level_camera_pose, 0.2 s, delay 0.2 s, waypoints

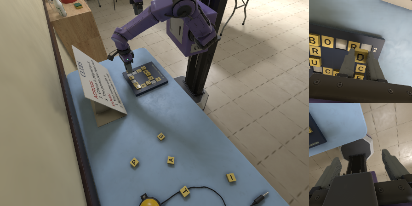R -123 427 1020, 0 100 0, -34 0 94, 94. L -189 602 711, 1 100 -1, -50 1 87, 27. Base. Camera 673, -4 80 60, 100 5 0
R469607505500600500466500594094 L453651428501600499450501587027 B500500500

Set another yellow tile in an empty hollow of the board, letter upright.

L451655431500600500452500587000
